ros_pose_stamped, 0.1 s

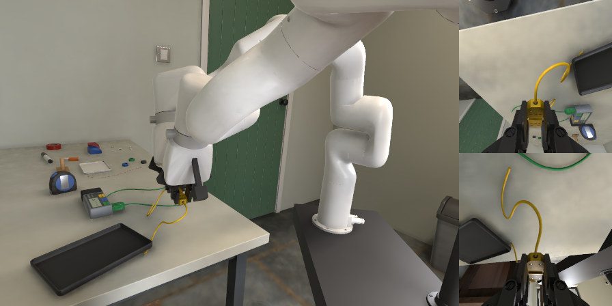R 529 -135 116, -18 31 -93, -87 -50 0, 24. L 495 -78 117, 19 -31 -93, 86 51 0, 24. Camera 346 529 382, 7 -96 -26, -99 -9 6
right_pose: {position: {x: 0.5287, y: -0.1353, z: 0.1162}, orientation: {x: -0.852, y: 0.491, z: 0.157, w: 0.092}}
right_gripper: {position: 0.0242}
left_pose: {position: {x: 0.4952, y: -0.0778, z: 0.1171}, orientation: {x: 0.486, y: 0.854, z: -0.092, w: 0.161}}
left_gripper: {position: 0.0238}

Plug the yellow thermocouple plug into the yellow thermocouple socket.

right_pose: {position: {x: 0.5249, y: -0.1291, z: 0.1152}, orientation: {x: -0.853, y: 0.489, z: 0.160, w: 0.093}}
right_gripper: {position: 0.0002}
left_pose: {position: {x: 0.4988, y: -0.0857, z: 0.1201}, orientation: {x: 0.489, y: 0.851, z: -0.094, w: 0.166}}
left_gripper: {position: 0.0004}
